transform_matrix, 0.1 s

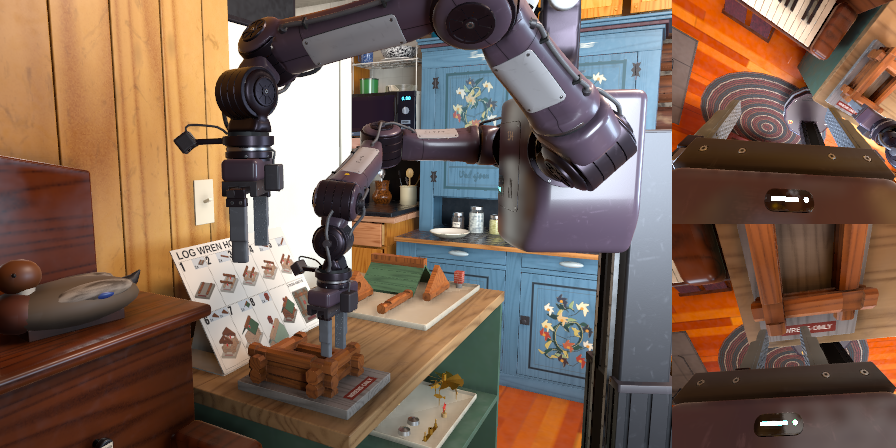R 463 50 115, 0 0 -100, -45 -89 0, 40. L 553 309 361, 0 0 -100, 0 -100 0, 110. Base. Camera 367 1043 499, 9 -99 -14, -100 -9 -1
right matrix: 0.893 -0.450 0.005 0.463 -0.450 -0.893 -0.003 0.050 0.005 0.001 -1.000 0.115; gripper: 0.040
left matrix: 1.000 0.000 -0.001 0.553 0.000 -1.000 -0.002 0.309 -0.001 0.002 -1.000 0.361; gripper: 0.110
base: 0.000 0.000 0.000

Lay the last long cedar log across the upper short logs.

right matrix: 0.846 -0.534 0.003 0.455 -0.534 -0.846 -0.004 0.010 0.005 0.002 -1.000 0.136
left matrix: 1.000 0.000 -0.002 0.553 0.000 -1.000 0.000 0.309 -0.002 0.000 -1.000 0.361
